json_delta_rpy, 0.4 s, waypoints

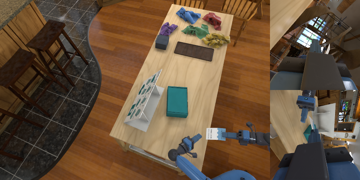R 481 88 236, 54 75 -38, 22 30 93, 0. L 546 186 117, 20 -97 -10, 38 -2 93, 0. Base. Camera 405 623 1296, 48 -13 -87, -37 -93 -7

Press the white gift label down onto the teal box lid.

{"right": {"position": {"x": -0.4, "y": -0.1, "z": 0.2}}, "left": {"position": {"x": -0.4, "y": -0.1, "z": 0.3}}, "base": {"forward": 56.2, "left": -35.1, "turn_left": 3.8}}
